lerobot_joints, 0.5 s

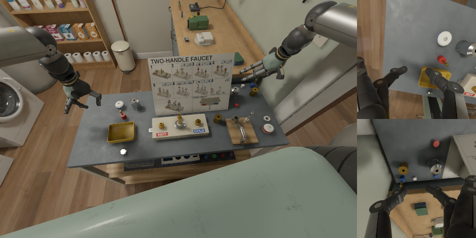R joints 114 74 -122 82 -67 4 18, 553 -582 173, 27 -2 -96, 17 99 3, 35, tips 0 -28 145, 23 100 131, 0 25 147, -23 99 132. L joints 107 30 -126 77 -66 20 -133, 626 264 142, 1 0 -100, 0 -100 0, 39, tips 0 29 145, 23 -103 129, 0 -28 147, -23 -103 129. Torso joints 757. Base. Head -16 58. Camera 121 -21 669, 51 -14 -85, -27 -96 0
{"right_j1.pos": 114.4, "right_j2.pos": 74.4, "right_j3.pos": -122.0, "right_j4.pos": 82.0, "right_j5.pos": -67.2, "right_j6.pos": 4.4, "right_j7.pos": 17.8, "right_grip.pos": 28, "right_thumb_x.pos": 0.0, "right_thumb_y.pos": -27.7, "right_thumb_z.pos": 144.7, "right_index_x.pos": 23.0, "right_index_y.pos": 100.3, "right_index_z.pos": 131.3, "right_middle_x.pos": 0.0, "right_middle_y.pos": 25.5, "right_middle_z.pos": 146.7, "right_ring_x.pos": -23.0, "right_ring_y.pos": 99.3, "right_ring_z.pos": 132.1, "left_j1.pos": 106.9, "left_j2.pos": 30.3, "left_j3.pos": -126.0, "left_j4.pos": 77.5, "left_j5.pos": -65.5, "left_j6.pos": 19.5, "left_j7.pos": -133.0, "left_grip.pos": 31, "left_thumb_x.pos": 0.0, "left_thumb_y.pos": 28.6, "left_thumb_z.pos": 144.8, "left_index_x.pos": 23.0, "left_index_y.pos": -102.8, "left_index_z.pos": 128.9, "left_middle_x.pos": 0.0, "left_middle_y.pos": -27.6, "left_middle_z.pos": 147.0, "left_ring_x.pos": -23.0, "left_ring_y.pos": -102.8, "left_ring_z.pos": 128.9, "t1.pos": 757.2, "forward.pos": 0.0, "left.pos": 0.0, "turn_left.pos": 0.0, "pan.pos": -16.0, "tilt.pos": 58.0}

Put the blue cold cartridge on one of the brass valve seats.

{"right_j1.pos": 100.3, "right_j2.pos": 64.8, "right_j3.pos": -121.7, "right_j4.pos": 57.1, "right_j5.pos": -51.4, "right_j6.pos": 13.8, "right_j7.pos": 11.9, "right_grip.pos": 28, "right_thumb_x.pos": 0.0, "right_thumb_y.pos": -27.8, "right_thumb_z.pos": 144.6, "right_index_x.pos": 23.0, "right_index_y.pos": 104.0, "right_index_z.pos": 127.5, "right_middle_x.pos": 0.0, "right_middle_y.pos": 25.8, "right_middle_z.pos": 146.8, "right_ring_x.pos": -23.0, "right_ring_y.pos": 103.6, "right_ring_z.pos": 128.0, "left_j1.pos": 107.0, "left_j2.pos": 30.5, "left_j3.pos": -125.9, "left_j4.pos": 77.7, "left_j5.pos": -65.6, "left_j6.pos": 19.4, "left_j7.pos": -132.9, "left_grip.pos": 30, "left_thumb_x.pos": 0.0, "left_thumb_y.pos": 28.3, "left_thumb_z.pos": 145.6, "left_index_x.pos": 23.0, "left_index_y.pos": -102.6, "left_index_z.pos": 129.7, "left_middle_x.pos": 0.0, "left_middle_y.pos": -27.7, "left_middle_z.pos": 147.0, "left_ring_x.pos": -23.0, "left_ring_y.pos": -102.6, "left_ring_z.pos": 129.7, "t1.pos": 757.2, "forward.pos": 0.0, "left.pos": 0.0, "turn_left.pos": 0.0, "pan.pos": -15.8, "tilt.pos": 58.0}
